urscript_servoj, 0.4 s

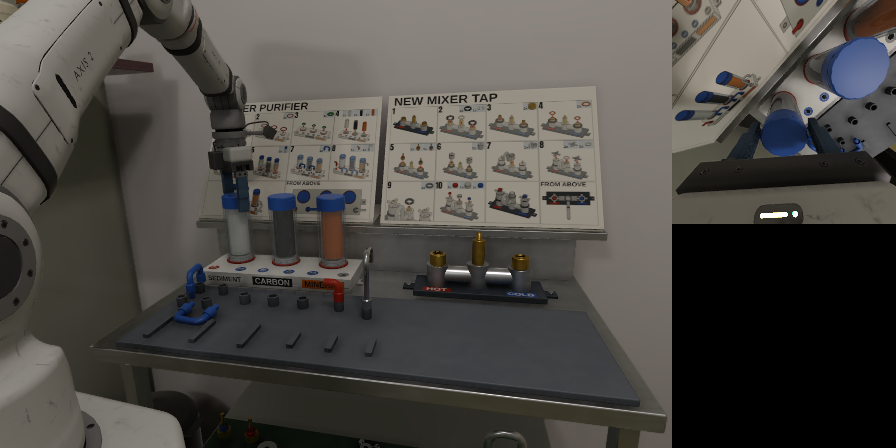R joints -15 48 67 0 65 -128, 708 179 156, 0 0 -100, -60 -80 0, 68. Torso joints 508. Camera -92 -338 343, 91 33 -25, 33 -94 -4
servoj([-0.2697, 0.8307, 1.1731, -0.0011, 1.1421, -2.2317])
rq_move(98)
set_torso([0.508])

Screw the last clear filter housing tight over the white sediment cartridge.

servoj([-0.2689, 0.8303, 1.1736, 0.0028, 1.1422, -2.8820])
rq_move(147)
